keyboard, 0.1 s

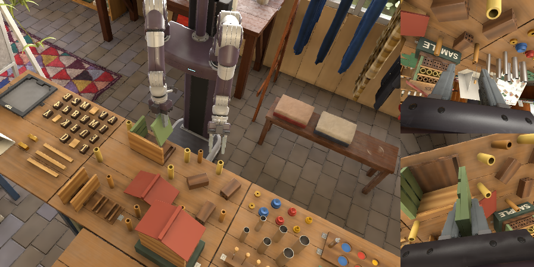R -100 1098 884, 9 97 -25, 84 -20 -50, 18. L 141 1126 765, -5 71 -70, 100 0 -6, 44. Base. Camera 1352, 5 80 60, 100 -6 0

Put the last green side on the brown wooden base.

R> a1 f1 s2 x9
